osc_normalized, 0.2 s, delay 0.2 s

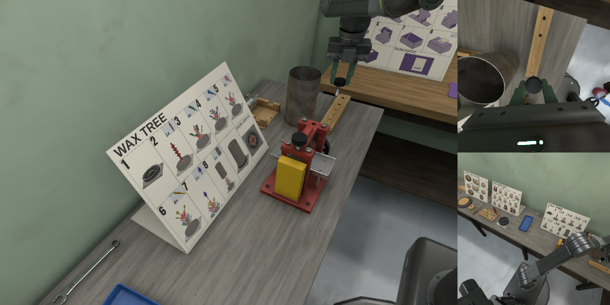R 473 -462 177, 0 1 -100, -95 -31 0, 33. Camera 327 355 626, 42 -59 -69, -84 -54 -5

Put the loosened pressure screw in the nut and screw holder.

[0.005, -0.251, -0.125, -0.005, 0.001, -0.161, 0.56]
